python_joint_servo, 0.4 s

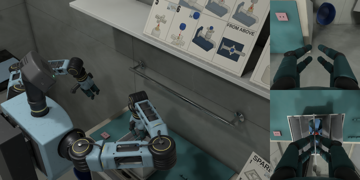R joints 99 55 -95 122 -86 84 -23, 410 -161 171, 5 6 -100, -1 -100 -6, 0, tips 18 -7 130, 19 7 131, -19 8 130, -19 -6 130. L joints 65 67 -59 129 70 -91 -33, 447 236 180, 34 0 -94, 1 100 0, 14, tips 19 15 131, 19 -15 131, -19 -15 131, -19 15 131. Torso joints 682. Camera -334 -983 1264, 53 60 -60, 72 -69 -5
right.servo_j([1.722, 0.951, -1.665, 2.125, -1.508, 1.473, -0.393])
right.gripper.move(0.000)
right.move_thumb(0.018, -0.007, 0.130)
right.move_index(0.019, 0.007, 0.131)
right.move_middle(-0.019, 0.008, 0.130)
right.move_ring(-0.019, -0.006, 0.130)
left.servo_j([1.129, 1.164, -1.034, 2.254, 1.221, -1.596, -0.573])
left.gripper.move(0.014)
left.move_thumb(0.019, 0.015, 0.131)
left.move_index(0.019, -0.015, 0.131)
left.move_middle(-0.019, -0.015, 0.131)
left.move_ring(-0.019, 0.015, 0.131)
torso.move(0.682)

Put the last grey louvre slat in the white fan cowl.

right.servo_j([1.730, 0.920, -1.683, 2.144, -1.555, 1.497, -0.332])
right.move_thumb(0.019, 0.008, 0.123)
right.move_index(0.019, -0.016, 0.117)
right.move_middle(-0.019, -0.014, 0.118)
right.move_ring(-0.019, 0.016, 0.117)
left.move_thumb(0.019, 0.016, 0.131)
left.move_middle(-0.019, -0.016, 0.131)
